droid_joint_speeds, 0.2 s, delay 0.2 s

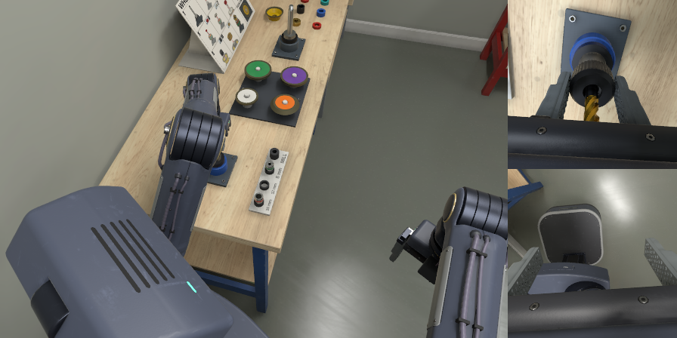R joints -6 9 16 85 -21 94 22, 401 -195 327, 0 0 -100, 0 -100 0, 110. L joints -18 37 -70 88 22 64 163, 436 449 124, 0 0 -100, -55 84 0, 45. Torso joints 521. Base. Camera 15 -172 1030, 40 42 -81, 71 -71 -3

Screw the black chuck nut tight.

[0.00, 0.00, 0.00, 0.00, 0.00, 0.00, 0.00, 0.00, 0.11, -0.19, 0.33, 0.01, -0.33, -0.08, -1.13, 0.68, 0.000, 0.000, 0.000, 0.00]
